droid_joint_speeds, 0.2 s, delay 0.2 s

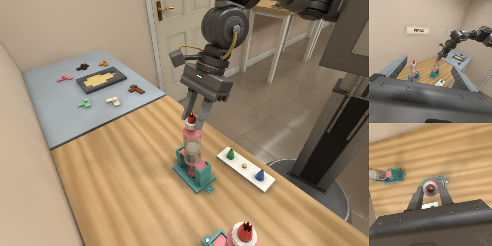R joints 119 38 -119 98 -67 -3 -21, 633 -326 227, 42 -8 -91, -18 -98 0, 36. L joints 70 54 -29 140 -49 -10 -71, 471 137 459, 53 -84 -7, -84 -53 -9, 110. Torso joints 763. Base. Camera 903 -94 536, -54 -52 -67, -66 75 -6

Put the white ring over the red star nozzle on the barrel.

[0.03, 0.01, 0.01, -0.01, -0.02, 0.03, -0.02, 0.77, 0.00, 0.00, 0.00, 0.00, 0.00, 0.00, 0.00, 0.00, 0.000, 0.000, 0.000, 0.00]
